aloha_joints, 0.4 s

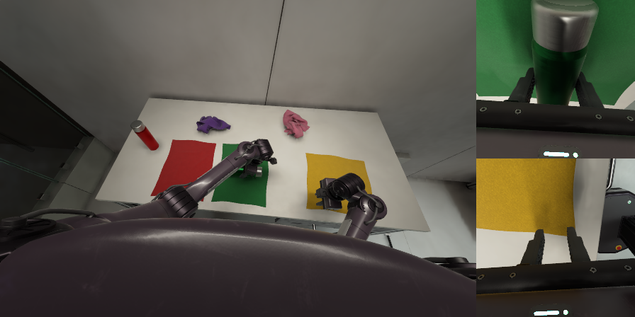R joints -9 -10 36 107 -67 -89 -60, 351 -323 943, 9 0 -100, -100 0 -9, 32. L joints 26 -5 -42 60 -25 -96 -27, 469 13 920, 1 34 -94, -100 2 0, 55. Torso joints 946. Base. Head 5 60. Camera 122 4 1640, 50 4 -87, 9 -100 0
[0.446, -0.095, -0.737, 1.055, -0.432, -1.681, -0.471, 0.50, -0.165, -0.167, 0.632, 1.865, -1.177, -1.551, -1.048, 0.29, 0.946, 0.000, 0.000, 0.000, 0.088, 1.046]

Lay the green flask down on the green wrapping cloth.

[0.449, -0.096, -0.744, 1.042, -0.428, -1.666, -0.468, 0.44, -0.164, -0.167, 0.633, 1.864, -1.177, -1.550, -1.048, 0.29, 0.946, 0.000, 0.000, 0.000, 0.090, 1.045]
